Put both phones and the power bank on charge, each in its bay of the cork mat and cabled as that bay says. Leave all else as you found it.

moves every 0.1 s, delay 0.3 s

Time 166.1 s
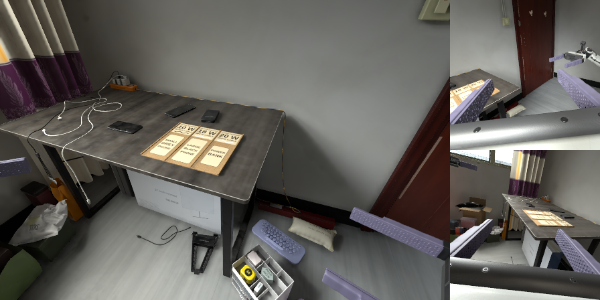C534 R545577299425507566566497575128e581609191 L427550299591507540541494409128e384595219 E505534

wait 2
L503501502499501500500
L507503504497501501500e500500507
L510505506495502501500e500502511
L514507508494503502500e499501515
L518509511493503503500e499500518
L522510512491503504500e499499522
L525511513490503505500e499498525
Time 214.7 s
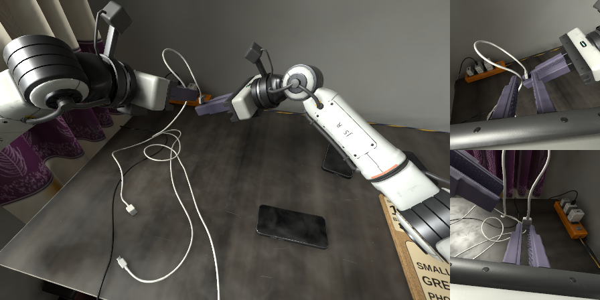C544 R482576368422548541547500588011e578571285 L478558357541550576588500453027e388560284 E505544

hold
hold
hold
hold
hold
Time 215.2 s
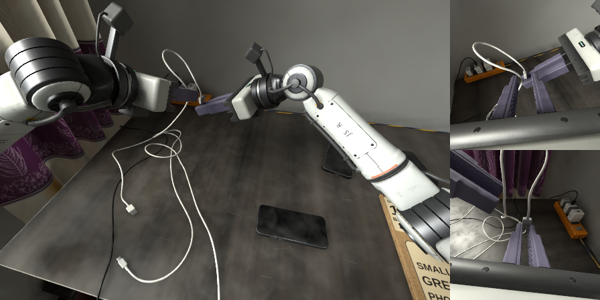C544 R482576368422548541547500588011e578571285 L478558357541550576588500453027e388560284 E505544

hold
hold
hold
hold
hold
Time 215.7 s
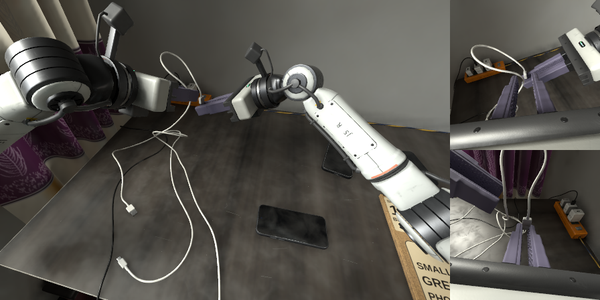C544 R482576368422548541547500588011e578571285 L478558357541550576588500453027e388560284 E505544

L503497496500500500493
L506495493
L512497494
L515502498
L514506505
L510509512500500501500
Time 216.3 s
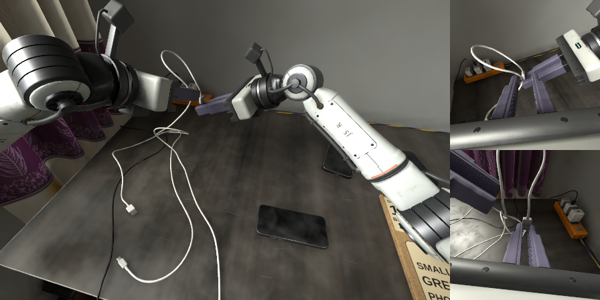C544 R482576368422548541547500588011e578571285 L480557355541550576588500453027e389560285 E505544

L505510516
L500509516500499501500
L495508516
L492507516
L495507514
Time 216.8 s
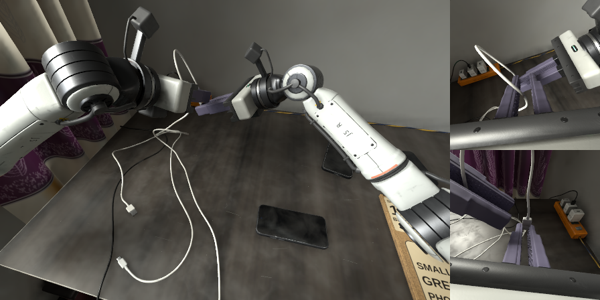C544 R482576368422548541547500588011e578571285 L486560359540551576588501453020e395562289 E505544

L501508512
L504508510
L504507509
L502505506
hold
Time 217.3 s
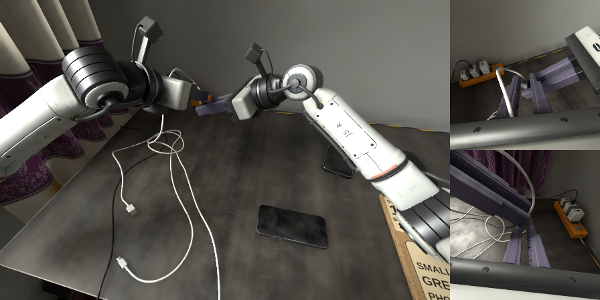C544 R482576368423548541547500588011e578571285 L484564367539551577588502453020e395563289 E505544

hold
hold
hold
L500500500500500500480
hold
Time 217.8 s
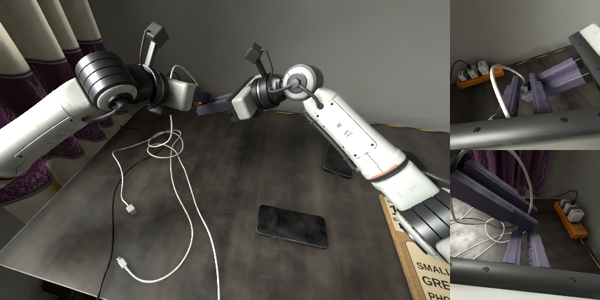C544 R482576368422548541547500588011e578571285 L485566369539551577589502454020e397564289 E505544

hold
hold
hold
hold
hold
hold
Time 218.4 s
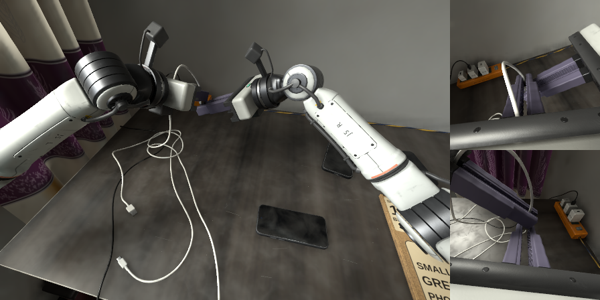C544 R482576368422547541547500588011e578571285 L485566369540551577588502453006e397564289 E505544

hold
hold
hold
hold
R500500500500501500519
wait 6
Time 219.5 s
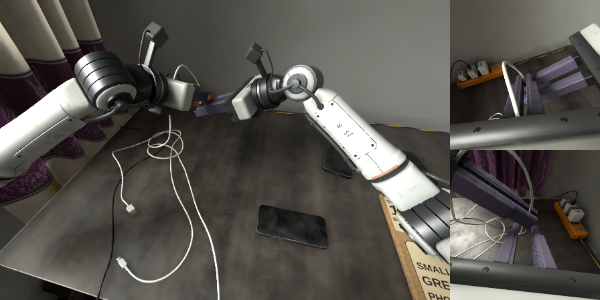C544 R482576368422547541547500588030e578571285 L485566369539551577588502453006e397564289 E505544

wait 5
R503499499
R508496496
R515493493
R522490492500501500500
R523493501501503501497 L500497501
R517500519502507503500 L499491502
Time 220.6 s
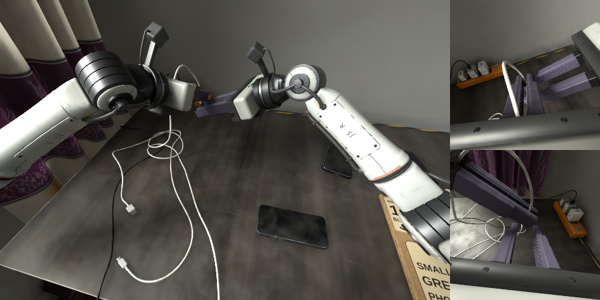C544 R484575367423547542547500588030e579571285 L485566369539551577589502453006e397564289 E505544

R511506535503510504500e492507499 L494493510500498500500
R508509543503512505500 L486504524500496500500
R507511544503512505497 L479513536500494499500
R506511542504511504500 L476517541500493499500
R505508535504510503500 L475518542501493500500
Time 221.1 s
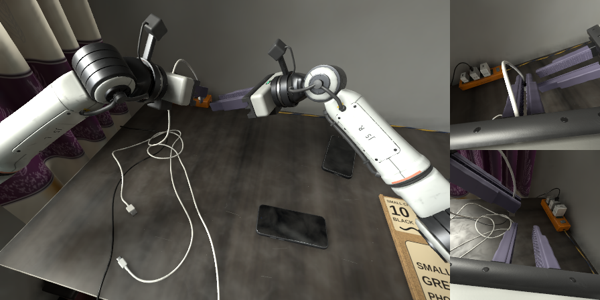C544 R493573373425544550556499583027e583573283 L484564371538551577589502455006e397563290 E505544

R504505525503508503500 L475518542501492500500
R502503514 L476518542501492499500
R501502506 L477517542501493499500
R500499501500501500500 L483514541501494500500
L491509539500496500500
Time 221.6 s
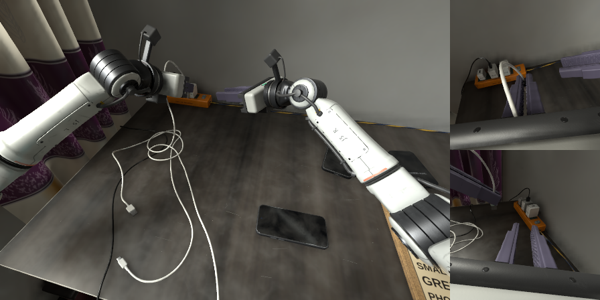C544 R496578393433535565570500572024e575574285 L471573393529551581594501466006e400565291 E505544

L499505537500497500500
R500501500 L504501537
L508500536
L509499533
L509499528
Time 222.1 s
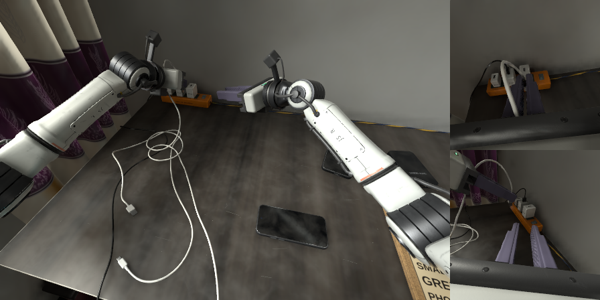C544 R497578395434535567571500570024e575574285 L464580415522551583597500475006e410563297 E505544

L507500520
L504500512
hold
hold
hold
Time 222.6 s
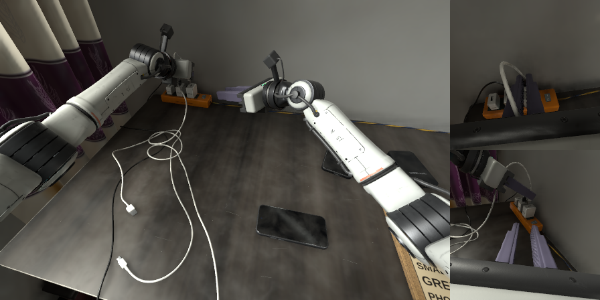C544 R497579395434535567571500570024e574574285 L467581431521551584597500475006e428554304 E505544

hold
L500503500499501499500
L500505499499501498500
L501504499500501495500
L500504499501500493500
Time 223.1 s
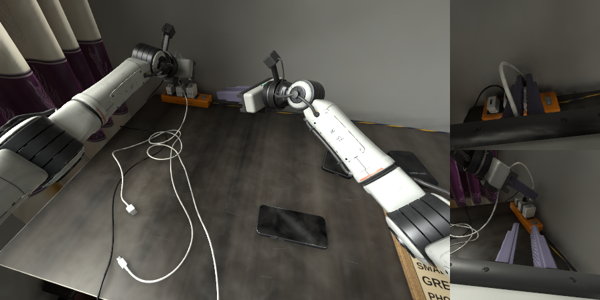C544 R497579395434535567571500570024e575574285 L468580433521550584597500475006e430553305 E505544

L499503499502500492500
L499501500503501491500
L500501500502501494500
L500502500
L500502500
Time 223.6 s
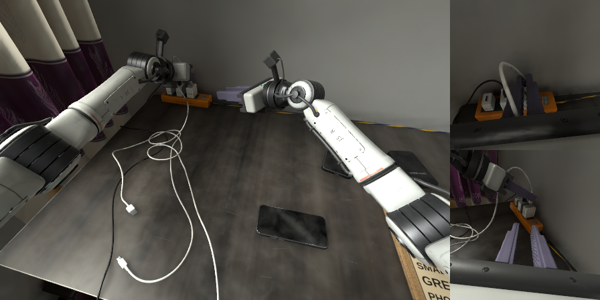C544 R497579395434535567571500570024e575574285 L468583432528546584596489474006e428556304 E505544

hold
L498502499
hold
L497502498
L497502498
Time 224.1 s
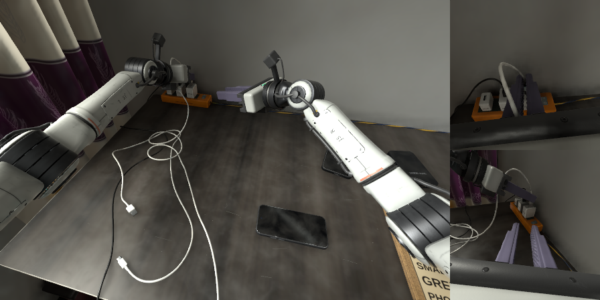C544 R497579395434535567571500570024e575574285 L468583432530544585595486473006e427558303 E505544

L497502498
L497502499
L498502499499499504500
L500503500498499509500
L502503501496499510500
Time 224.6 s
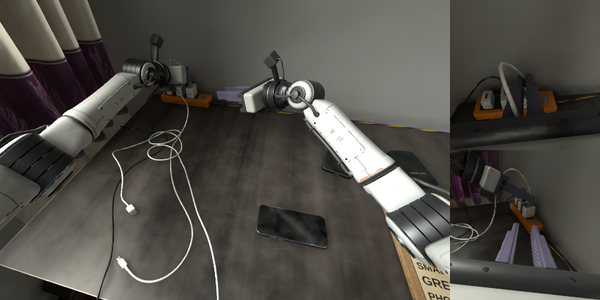C544 R497579395434535567571500570024e574574285 L467583431530544585595486473006e425559302 E505544

L502504501496500509500
L502504501497500506500
L503506501498500504500
L503511501
L502516501
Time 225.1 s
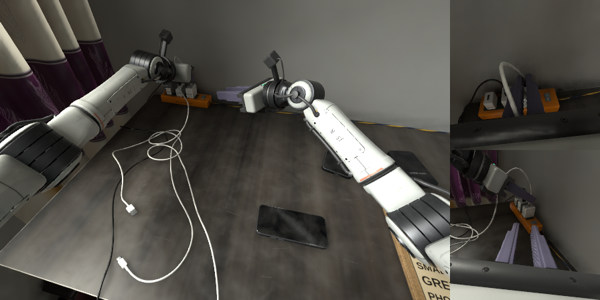C544 R497578395434534567571500570024e574574285 L467584432523551583597498475006e429555304 E505544

L501521500
L501525500
L501530500
L501534501
L501533501
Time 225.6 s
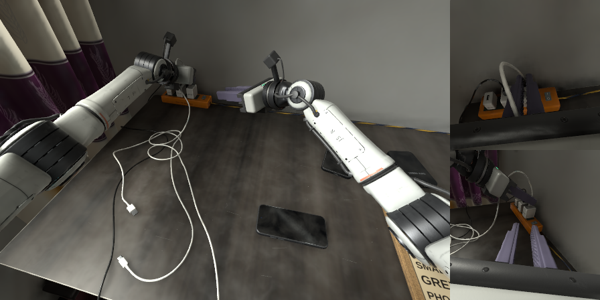C544 R497578395434534567571500570024e575574286 L468585433522550584597500475006e431555305 E505544

hold
hold
L500523500
L500516500
L500509499
L500502499496500500516
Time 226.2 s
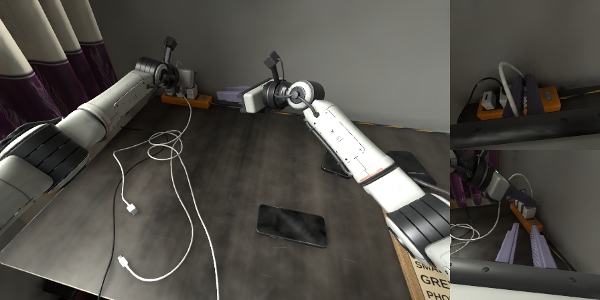C544 R497578395434534567571500570024e575574286 L468586433522549584597501475006e431556305 E505544

L500501499
hold
hold
hold
hold
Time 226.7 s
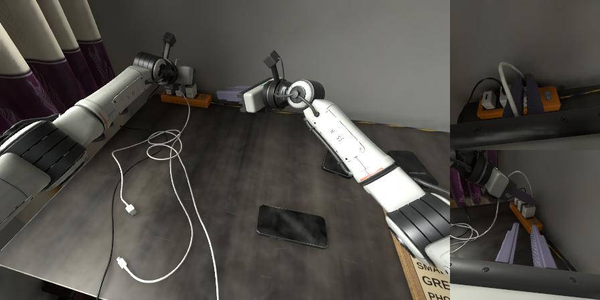C544 R497578395434535567571500570024e574574285 L468586432522552583597500475006e431555304 E505544

hold
hold
L500499499
L499495494
L496491488
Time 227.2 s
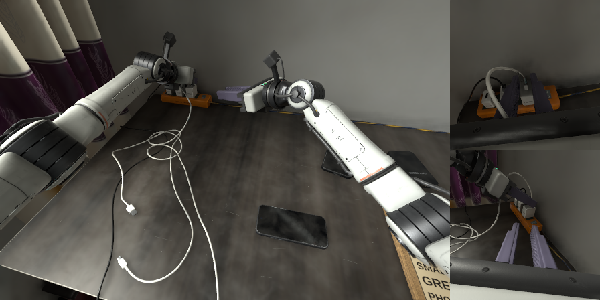C544 R497578395434535567571500570024e575574285 L468586432522553582597500475022e431555305 E505544

L493486479
L492484471
L491487465
L490492461
L490496460
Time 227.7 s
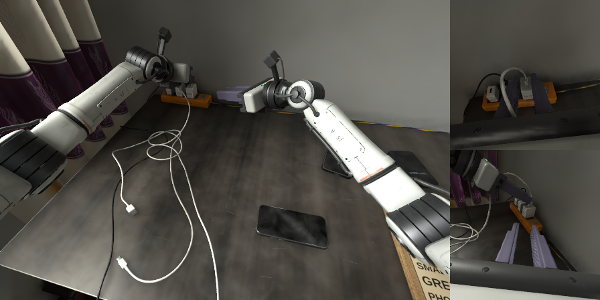C544 R497579395434535567571500570024e575574285 L466581425522552582597500475022e422558302 E505544

L490496460
L490497461
L490497463
L492498471
L495499481
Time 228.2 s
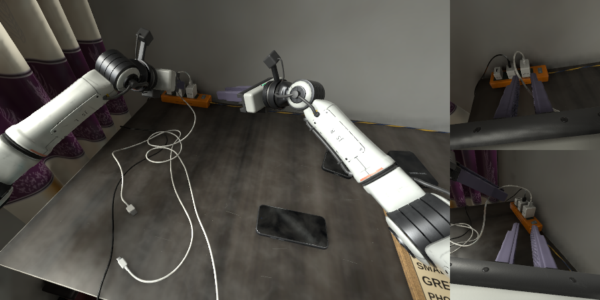C544 R497579395434534567571500570024e575574285 L460577403522552583597500475022e402564293 E505544

L498500491
hold
hold
hold
L497492499
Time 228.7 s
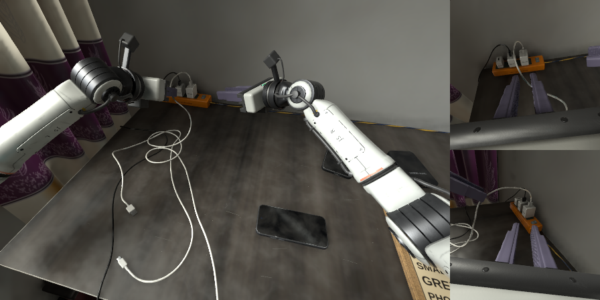C544 R497579395434535567571500570024e575574285 L458576392522552582597499475022e393565286 E505544

L493486500
L486487506
L481493514
L479498521500500501500
L481502524
L491505527
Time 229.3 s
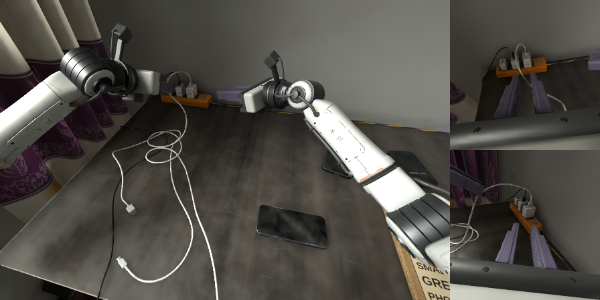C544 R497578395434534567571500570024e575574285 L454572393522553582597499475022e392563286 E505544

L500508530
L505509532500500500500
L507509532
L509509532
L510511530
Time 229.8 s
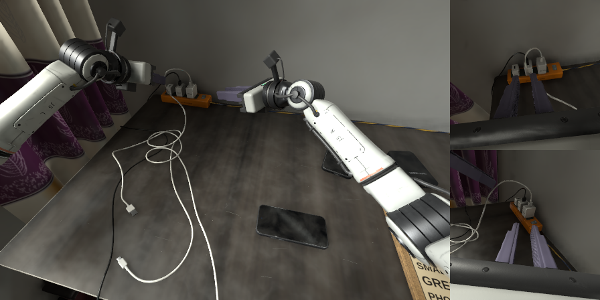C544 R497579395434535567571500570024e575574285 L447573407522553582597500474022e396561290 E505544

L513513527
L514514523
L512512519
L508510515
L505510513
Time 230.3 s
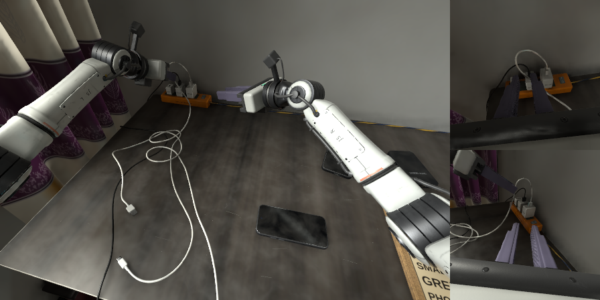C544 R497579395434535567571500570024e575574285 L452579424522553582597500474022e412558299 E505544

L504510513
L504509513
L503508511
L502505506
hold
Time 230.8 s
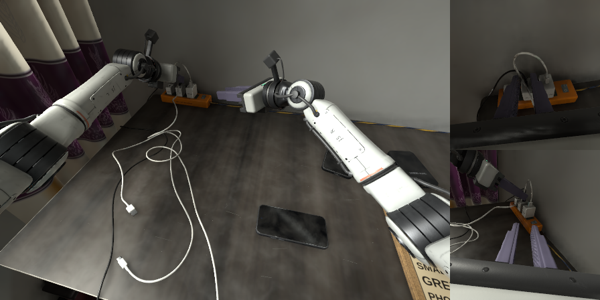C544 R497579395434535567571500570024e575574285 L456586432522553582597500474022e425554304 E505544

hold
hold
hold
hold
hold
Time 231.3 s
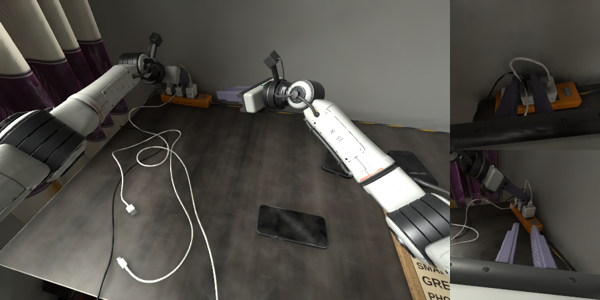C544 R497579395434535567571500570024e575574285 L457588435522553582597500474022e432551305 E505544

hold
hold
hold
L500500500500500500478
hold
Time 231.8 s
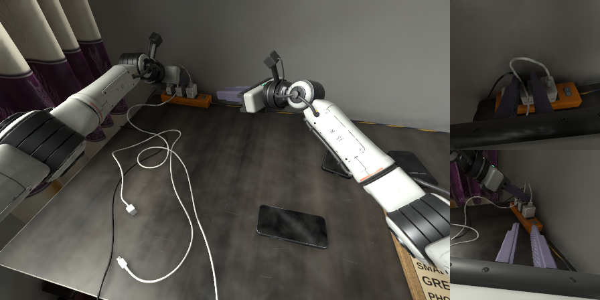C544 R497579395434535567571500570024e575574285 L457588435522553582597500475022e432551305 E505544

hold
hold
hold
hold
hold
hold
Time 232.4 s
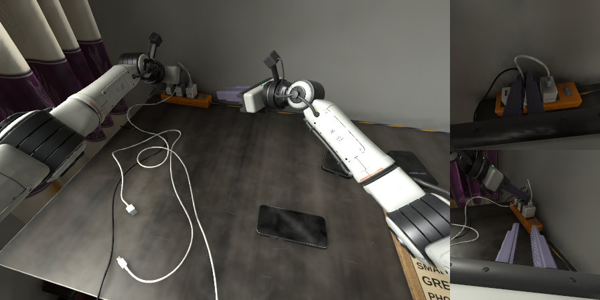C544 R497579395434535567571500570024e575574285 L457588435521553582597500475006e432551305 E505544

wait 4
R495501496498500498500 L502499494
R489503490495500495500 L505497486500501500500
R483503484493500492500 L509497477500504500500
R482504482491500491500 L512497471500506499500
R484505484492500492500 L513498469501507499500
R488503488494500494500 L512497469501507500500
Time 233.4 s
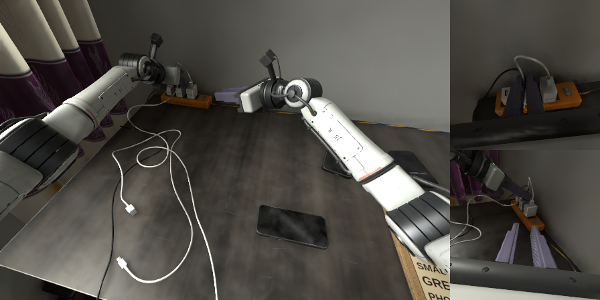C544 R494579392435539565571500570024e574573285 L458588432521553582597501474006e426555304 E505544

R494501493497500497500 L512497470500507500500
R498500497 L513497470500507499500
L513497470500507499500
L512497471501506500500
L510498476501504500500
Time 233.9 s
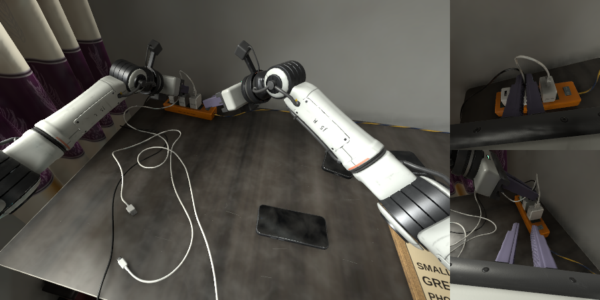C544 R487581385441554560571500570024e570568288 L464587416531554579593501463006e410564296 E505544

L507501482
L504500491500501499500
hold
hold
hold
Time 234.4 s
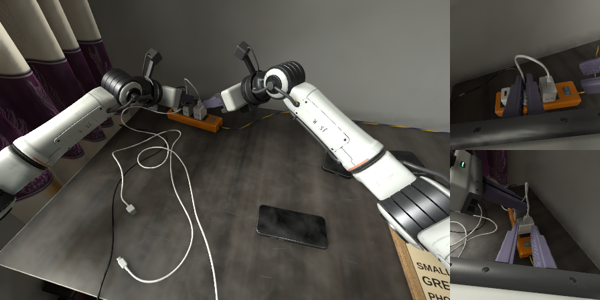C544 R487581385441554560571500570024e570568288 L470588402537553576590501456006e402568291 E505544

hold
hold
hold
hold
hold
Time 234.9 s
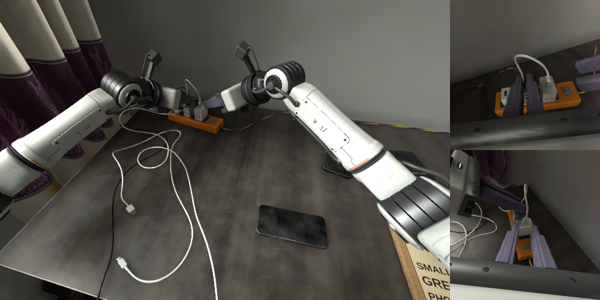C544 R487581385441554560571500570024e570568288 L470588401538553576589500455006e402568290 E505544

R495502504
R490504510
R486507514
R485508517
R487510514
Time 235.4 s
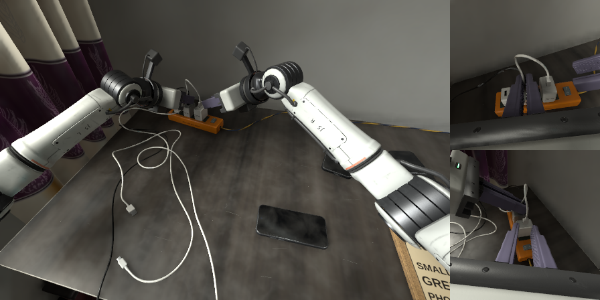C544 R485582386441554560571500570024e569568289 L470588401538553576589500455006e402568290 E505544

R491511509
R496511505500500500500
R498512502
R501515500
R502521499
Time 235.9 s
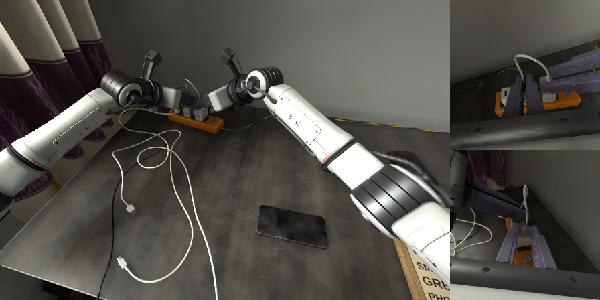C544 R479587393441554559571500571024e559565291 L470588401538553576589500455006e402568290 E505544

R503527499
R502531498
R503532498
hold
hold
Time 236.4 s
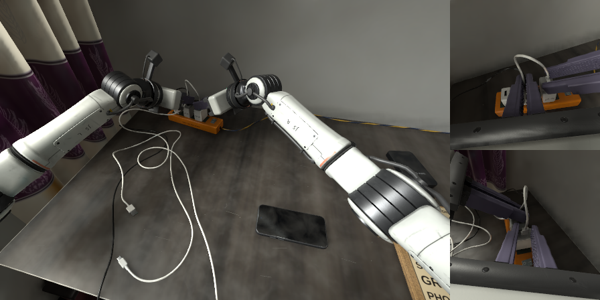C544 R478588395439550561571500571024e559566291 L470588402538553576589500455006e402568291 E505544

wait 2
L500496500
L499494500
L500491501
L500489501
L500487501
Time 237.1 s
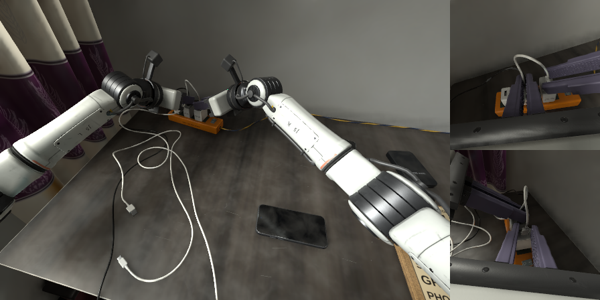C544 R478588395438549562571500571024e559567291 L470588402538553576590500455006e402568291 E505544

L500485501
L500483501
L501483501
L501484501
L499502501
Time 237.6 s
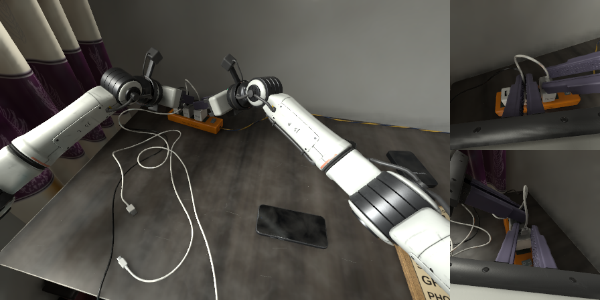C544 R478588395438549562571500571024e559567290 L470587401537555575590500455006e402567291 E505544

L499503503
L499501502
Le498496501
hold
hold
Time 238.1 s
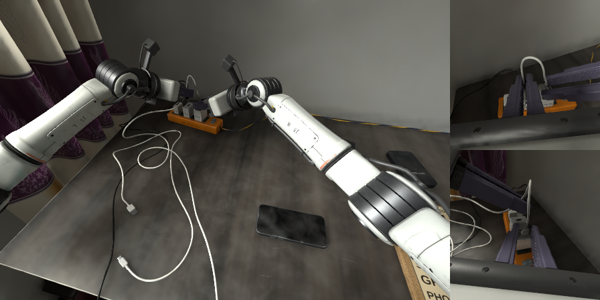C544 R478588395438549562571500571024e559567291 L470581401538552576589500455006e401566292 E505544

hold
hold
hold
L500505503
L500507504
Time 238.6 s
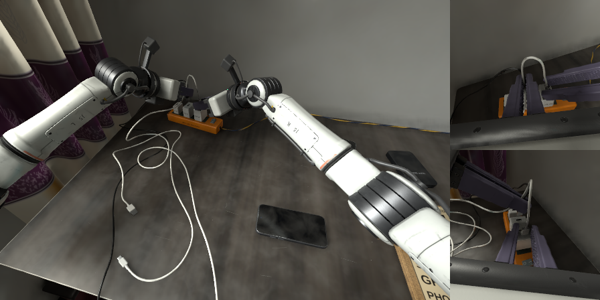C544 R478588395438549562571500571024e559567291 L470581401538553576589500455006e401565293 E505544

hold
L499504503
hold
hold
hold
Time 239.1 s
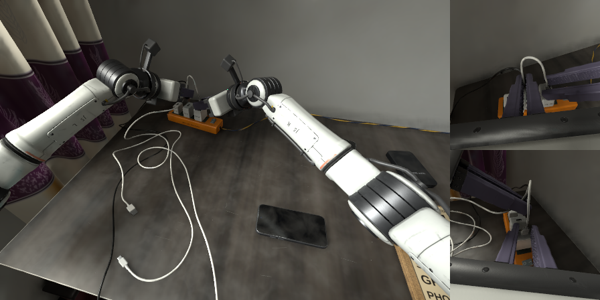C544 R478588395438549562571500571024e559567291 L470582402538553576589500455006e401565293 E505544

R503525498 L492503506
R503518498 L484503510
R504508499 L478502512500499500500
R504498498 L478503512500498500500
R507490494 L485505508
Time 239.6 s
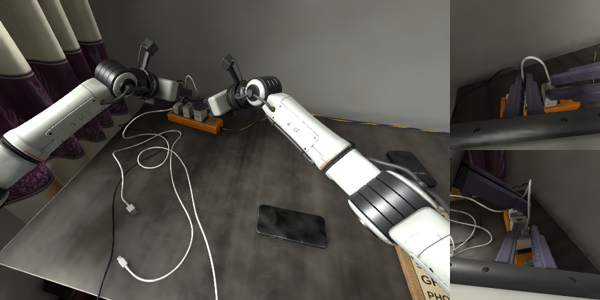C544 R478588394439550561571500571024e559567291 L468582403538553576589500455006e401565292 E505544

R511485489 L493507503
R517486484e520507496 L498506501
R519490482
R516493484 L500501500
R511495488
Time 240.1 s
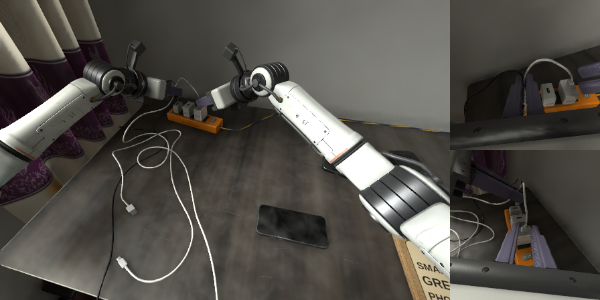C544 R482583390441554560571500570024e563565291 L460584406537553577590500457006e399564291 E505544

R506498494
R502500498
hold
hold
hold
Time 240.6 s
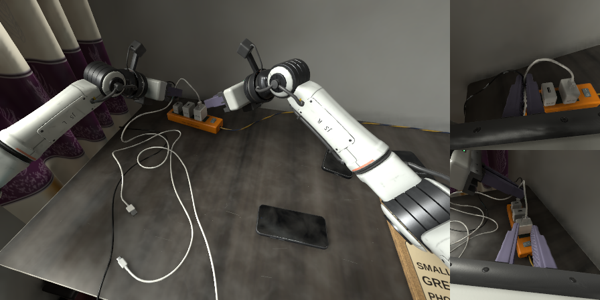C544 R488580384441554560571500570024e572569288 L460584406537553577590500457006e399564291 E505544

hold
R500500500 L500499499
L501497498
hold
hold
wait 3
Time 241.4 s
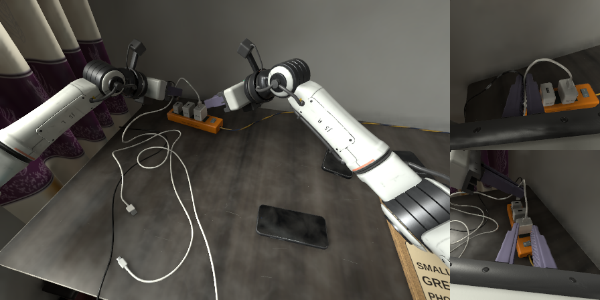C544 R488580384441554559571500571024e572569288 L460584406537553577590500457006e399564291 E505544

L499503499500499499500
L499506498500499497500
L499506499501500495500
L499504500501500493500
L499503500501500491500
L499501500501500490500
L499502500
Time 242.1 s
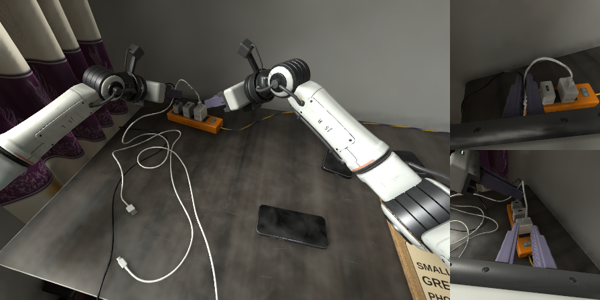C544 R488580384441554559571500571024e572569288 L460586405538551577590497457006e398566289 E505544

L499502500500500498500
L500502500
L499502500
hold
L498503499
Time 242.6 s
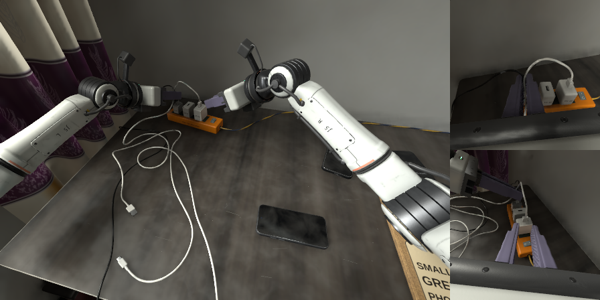C544 R488580384441554559571500571024e572569288 L460587405544545578589486457006e397568287 E505544

L496503499
L496503499
L496503499
L498502499500500501500
L499502499500500505500
L501502500499500508500
